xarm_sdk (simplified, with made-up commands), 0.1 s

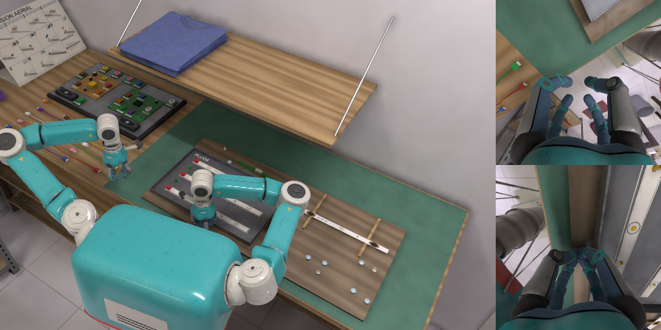R 303 -5 853, 0 0 -100, 55 -84 0, 1, tips 0 -6 123, 6 0 123, 0 8 123, -8 0 123. L 335 334 945, -1 0 -100, 0 -100 0, 29, tips 0 21 123, 21 0 123, 0 -21 123, -21 0 123. Base. Camera -541 -446 2116, 66 23 -71, 35 -94 3
right.set_servo_cartesian([302.9, -4.7, 852.8, -179.7, 0.1, 33.3])
right.set_gripper_position(7)
right.move_thumb(0.0, -6.0, 123.2)
right.move_index(6.1, 0.0, 123.4)
right.move_middle(0.0, 8.5, 122.9)
right.move_ring(-8.3, 0.0, 123.0)
left.set_servo_cartesian([335.4, 334.1, 945.1, -180.0, 0.3, 0.0])
left.set_gripper_position(194)
left.move_thumb(0.0, 21.4, 123.3)
left.move_index(20.8, 0.0, 122.9)
left.move_middle(0.0, -20.8, 122.9)
left.move_ring(-20.8, 0.0, 122.9)
base.move(0.0, 0.0, 0.0)

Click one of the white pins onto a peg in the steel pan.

right.set_servo_cartesian([302.3, -5.2, 855.5, -179.7, 0.1, 33.3])
right.set_gripper_position(2)
right.move_thumb(0.0, -2.4, 121.1)
right.move_index(0.2, 0.0, 120.3)
right.move_middle(0.0, 2.9, 119.8)
right.move_ring(-2.7, 0.0, 119.9)
left.set_servo_cartesian([335.4, 334.1, 945.2, -180.0, 0.3, 0.0])
left.set_gripper_position(192)
left.move_thumb(0.0, 20.7, 123.2)
left.move_index(20.8, 0.0, 123.4)
left.move_middle(0.0, -20.8, 123.4)
left.move_ring(-20.8, 0.0, 123.4)
base.move(-0.2, 0.0, 0.0)
